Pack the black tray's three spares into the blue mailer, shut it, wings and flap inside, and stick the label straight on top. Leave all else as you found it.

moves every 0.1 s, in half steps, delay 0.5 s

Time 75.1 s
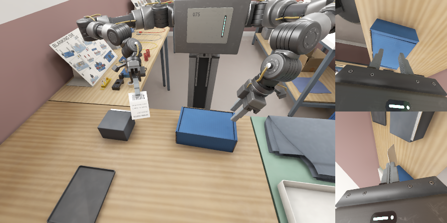C545 R464608382516558420482581556000e397565470 L553614354464593510477502403042e629539384

R593498469493442483500e535522441
R595498468488446479500e541524438
R598500467485450475500e548536437
R601504466484454474500
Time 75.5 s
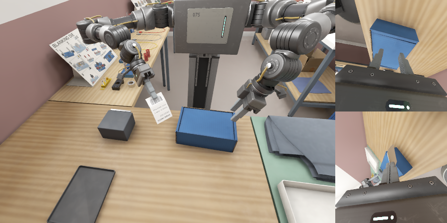C545 R482608375547564439463577552000e401565459 L553614354464593510477502403042e629539384

R596510467484462477500
R589514468485472480500
R574514476489482486500
R557514483492490489500
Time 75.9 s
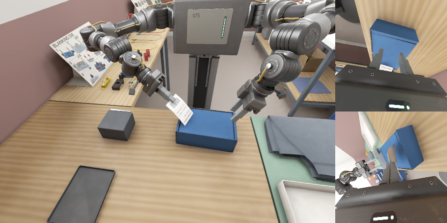C545 R501608369575553460456584531000e408569447 L553614354464593510477502403042e629540384

R531508491
hold
R500498500500500500500
hold
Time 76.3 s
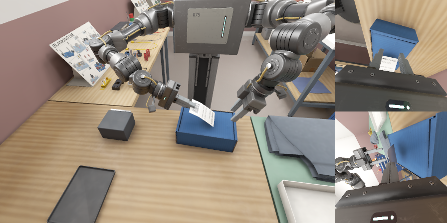C545 R520610362590538476464593512000e421578434 L553615354464593510477502403042e629539384

R500500500
R500508500
R497518501
R496526500 L490504502
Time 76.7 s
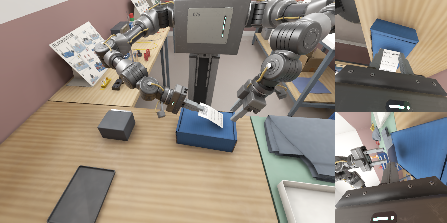C545 R526611360592534478467594508000e426582429 L553614354464593510477502403042e629539384

R493526501 L476514504
R490526502 L463522507
R488524503 L458526509
R488524503 L456526508
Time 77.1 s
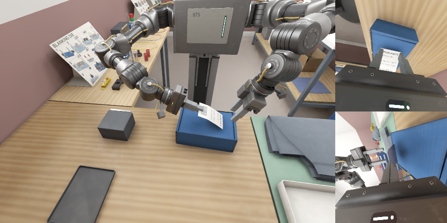C545 R526612360592534478467594508000e427582429 L553614354464593510477502403042e629539384

R490524502 L459528507
R492524503 L466528506
R495522502 L478532505
R495516502 L488532503
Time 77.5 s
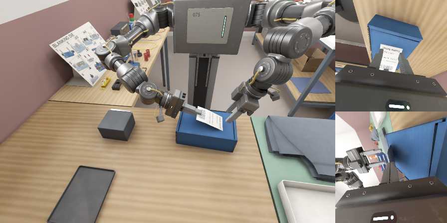C545 R524618360592534478467594508000e426584430 L548618355464593510477502403042e625541383

R499508502 L496524503
R499502502499500502500 L500514500
L502512501
hold
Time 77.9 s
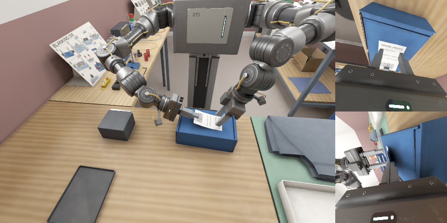C545 R522622361592534478467594508000e426587431 L540623356464593510477502403042e618545381

R500502500
hold
R500500500501500498513
hold
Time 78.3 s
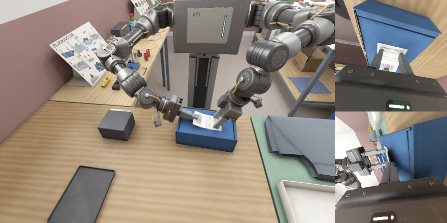C545 R522624361591534478466594508000e426588432 L539626357464593510477501403042e617548381

hold
hold
R497502501
R486498502
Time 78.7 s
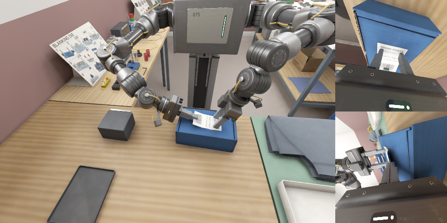C545 R522624361591534478466594508000e426588432 L539626357463593509477501403042e617548381

R471492506502498501500
R454482507
R446476510 L499510502
R435468511 L495498502
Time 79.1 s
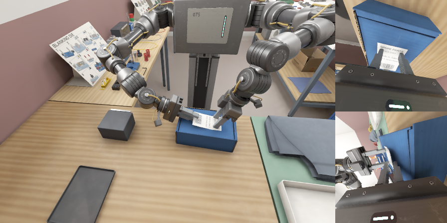C545 R522624361591534478467594508013e426588432 L539626357463593509477501403042e617548381

R422460514 L485486504
R406452519 L462484510e468484502
R399450525 L447492514
R394448526e453454551 L454508513
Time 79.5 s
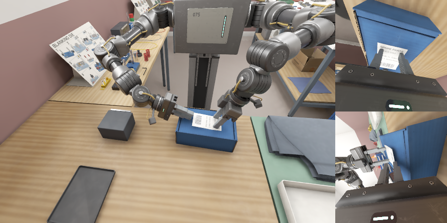C545 R515621363591534478467594508013e423586434 L539626357463593509477501403042e617548381

R397452524e459456547 L470516508
R418462518e470464539 L488514501
R446474511 L497506501
R472486507 L492496503
